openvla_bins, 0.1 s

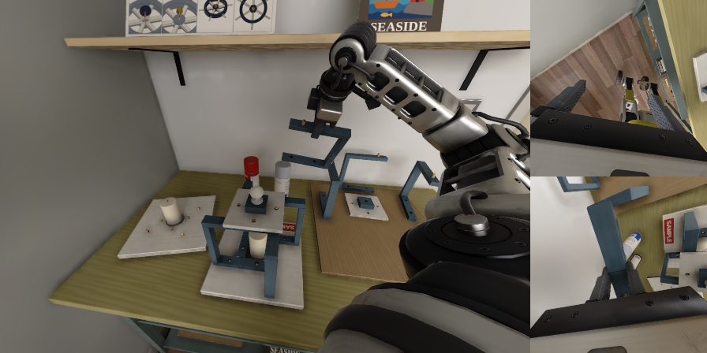R 143 -132 494, -4 42 91, -21 88 -42, 26. L -372 222 77, 0 84 55, 76 -35 54, 110. Base. Head -40 33. Camera 1360, 0 -84 -55

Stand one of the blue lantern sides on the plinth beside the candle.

128 128 128 128 128 128 0 128 128 128 128 128 128 255 128 128 129 128 128
